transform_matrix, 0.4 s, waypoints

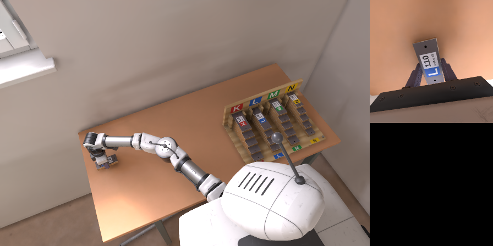R 779 431 33, 0 1 -100, -100 -4 0, 45. Base. Camera 54 216 1322, 51 -16 -84, -37 -93 -5
matrix: 0.045 -0.999 0.000 0.779 -0.999 -0.045 0.012 0.431 -0.012 -0.001 -1.000 0.033; gripper: 0.045
base: 0.000 0.000 0.000

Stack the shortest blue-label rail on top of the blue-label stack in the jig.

matrix: 0.287 -0.958 0.000 0.757 -0.958 -0.287 0.000 0.293 0.000 0.000 -1.000 0.088; gripper: 0.035
